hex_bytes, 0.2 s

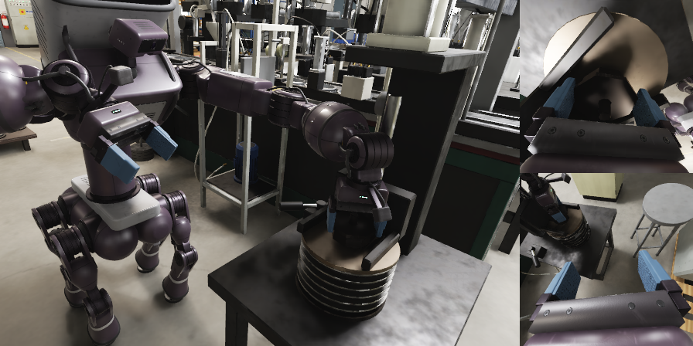R -171 216 486, 77 58 -27, -33 0 -94, 93. L 226 388 575, 1 100 1, -99 1 11, 90. Camera 573, 2 43 90, 100 -6 0

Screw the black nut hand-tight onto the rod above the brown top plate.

8008017FF80080080003D7FA8468027F380FD5D272
